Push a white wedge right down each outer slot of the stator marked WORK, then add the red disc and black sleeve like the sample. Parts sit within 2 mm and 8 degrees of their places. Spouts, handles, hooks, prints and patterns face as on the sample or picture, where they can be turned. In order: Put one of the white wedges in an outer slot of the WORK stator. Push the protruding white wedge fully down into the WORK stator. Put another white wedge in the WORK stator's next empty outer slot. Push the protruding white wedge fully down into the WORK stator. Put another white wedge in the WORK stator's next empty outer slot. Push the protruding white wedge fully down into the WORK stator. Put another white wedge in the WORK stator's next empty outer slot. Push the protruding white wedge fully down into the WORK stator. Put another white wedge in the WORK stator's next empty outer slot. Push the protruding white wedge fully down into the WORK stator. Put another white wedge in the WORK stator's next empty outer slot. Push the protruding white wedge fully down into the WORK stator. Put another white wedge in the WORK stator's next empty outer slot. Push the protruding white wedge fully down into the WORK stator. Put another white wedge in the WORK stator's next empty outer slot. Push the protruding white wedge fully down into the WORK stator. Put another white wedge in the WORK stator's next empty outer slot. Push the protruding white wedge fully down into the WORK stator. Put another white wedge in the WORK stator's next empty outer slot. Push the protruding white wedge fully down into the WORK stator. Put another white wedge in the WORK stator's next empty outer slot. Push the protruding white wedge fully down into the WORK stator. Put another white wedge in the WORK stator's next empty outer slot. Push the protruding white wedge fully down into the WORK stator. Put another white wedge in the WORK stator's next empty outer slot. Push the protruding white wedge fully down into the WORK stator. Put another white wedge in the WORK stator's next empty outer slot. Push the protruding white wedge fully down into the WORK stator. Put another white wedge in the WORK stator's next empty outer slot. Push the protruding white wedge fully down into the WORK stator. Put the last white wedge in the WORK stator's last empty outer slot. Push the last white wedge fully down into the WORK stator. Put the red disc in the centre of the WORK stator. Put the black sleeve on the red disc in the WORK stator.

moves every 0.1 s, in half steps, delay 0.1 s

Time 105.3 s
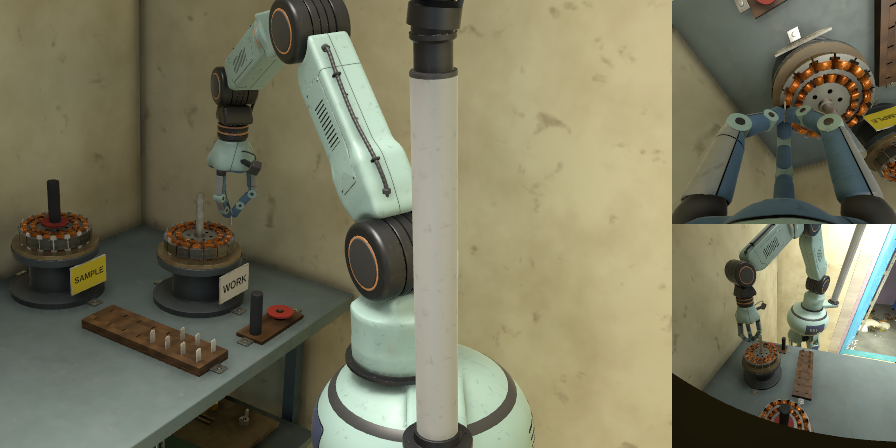C521 R458656657500600499401500489002t500494646i506505645m490506647e494553589

hold
hold
hold
R501500502504502498500
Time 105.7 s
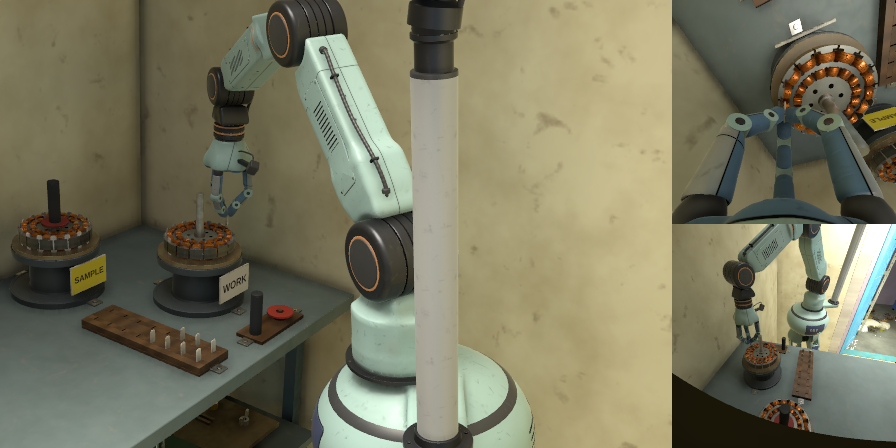C521 R457656658500600500401500486002t500494646i506505645m490506647e493554590

R503500503506502499500
R506504504506502499500
R508506503
R503510501502500499500
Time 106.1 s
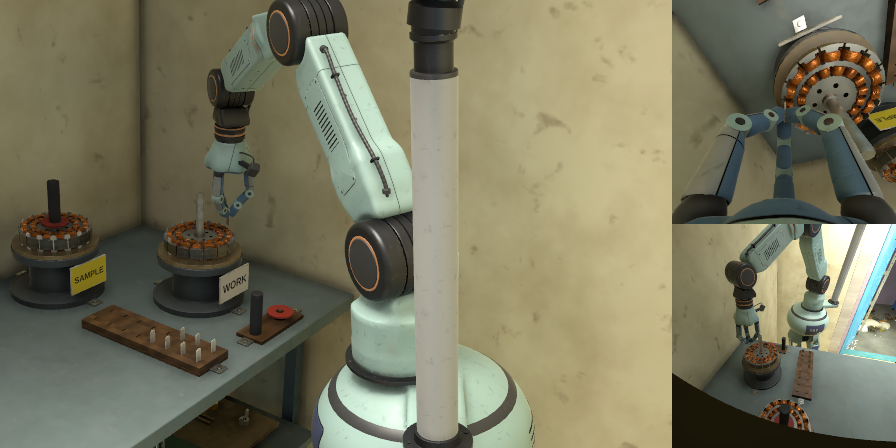C521 R458656659501600504401501488002t500494646i506505645m490506647e493554589

R497512499
R497512497
R499510498
R500514500
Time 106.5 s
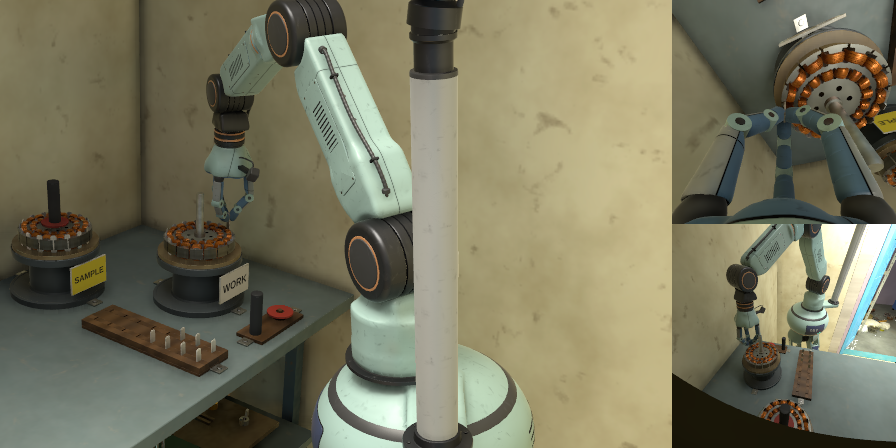C521 R458659659501600504401501487002t500494646i506505645m490506647e493554590

R500516500
R500518500
R500518500
R500512500t500500501i495495498
